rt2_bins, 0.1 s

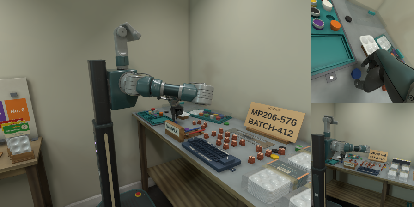R 409 11 35, -1 0 -100, 77 64 -1, 24, tips 15 20 124, 15 74 126, 6 43 74, -10 40 66, -21 39 59. Base. Camera -270 -1091 488, 42 87 -25, 90 -44 -4

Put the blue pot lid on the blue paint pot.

0 128 128 122 128 127 128 191 128 128 128 128 128 128 128 128 128 128 128 128 128 128 128 128 128 128
